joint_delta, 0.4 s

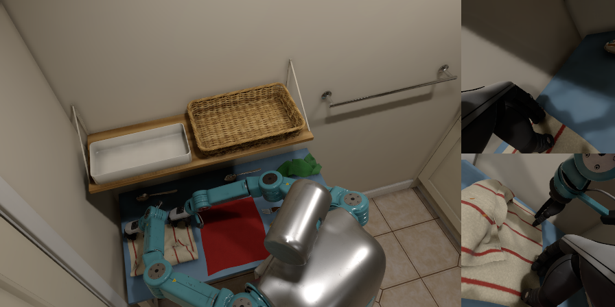R joints 83 -10 -94 45 64 -40 21, 598 142 16, 3 2 -100, 72 69 4, 32, tips 15 20 124, 21 67 125, 4 67 125. L joints 84 27 -92 58 42 -73 94, 677 305 16, 2 2 -100, -64 -76 -3, 29, tips 14 -22 125, 21 -65 126, 4 -65 126. Torso joints 247. Base. Camera -86 397 1386, 48 -39 -79, -67 -75 -3

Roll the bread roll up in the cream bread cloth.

R493485504466509511477487t500506500i500492500m500492500 L495497497495495502504482t502491499i500511499m500510499 B500500500
